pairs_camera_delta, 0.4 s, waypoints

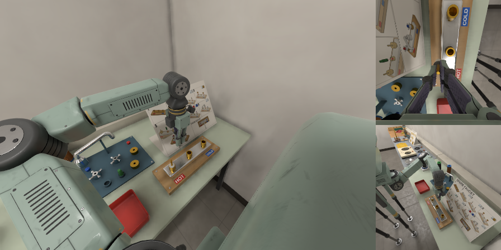R -38 65 547, 0 78 63, 68 46 -57, 6. Base. Camera 534, 0 -78 -63

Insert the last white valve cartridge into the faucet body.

position x=+89 y=-24 z=+36 rotation rx=+0.4 ry=+0.1 rz=-0.1 grip=-6 | base forward=+0 left=+0 turn_left=+0.0
